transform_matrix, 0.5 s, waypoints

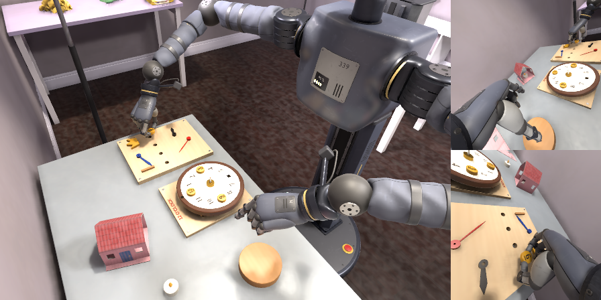R 515 -418 27, 0 0 -100, 80 60 0, 12, tips 17 28 107, 17 65 108, 7 44 66, -10 41 59, -21 40 53. L 487 161 155, -1 -28 -96, -79 60 -16, 65, tips 15 7 124, 15 -102 125, 6 -44 74, -10 -40 66, -22 -39 59. Base. Camera 787 428 726, -43 -60 -68, -82 57 1
right matrix: -0.597 0.802 -0.003 0.515 0.802 0.597 0.000 -0.418 0.002 -0.003 -1.000 0.027; gripper: 0.012; thumb: 0.017 0.028 0.107; index: 0.017 0.065 0.108; middle: 0.007 0.044 0.066; ring: -0.010 0.041 0.059; little: -0.021 0.040 0.053
left matrix: -0.617 -0.787 -0.013 0.487 -0.754 0.596 -0.276 0.161 0.225 -0.161 -0.961 0.155; gripper: 0.065; thumb: 0.015 0.007 0.124; index: 0.015 -0.102 0.125; middle: 0.006 -0.044 0.074; ring: -0.010 -0.040 0.066; little: -0.022 -0.039 0.059
base: 0.000 0.000 0.000

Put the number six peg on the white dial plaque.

right matrix: -0.598 0.802 -0.004 0.472 0.802 0.598 -0.001 -0.282 0.002 -0.004 -1.000 0.059; gripper: 0.000; thumb: 0.018 0.034 0.104; index: 0.019 0.056 0.105; middle: 0.007 0.045 0.063; ring: -0.011 0.043 0.056; little: -0.022 0.042 0.051
left matrix: -0.617 -0.787 -0.013 0.487 -0.754 0.596 -0.277 0.161 0.225 -0.162 -0.961 0.155; gripper: 0.066; thumb: 0.015 0.008 0.125; little: -0.021 -0.040 0.059
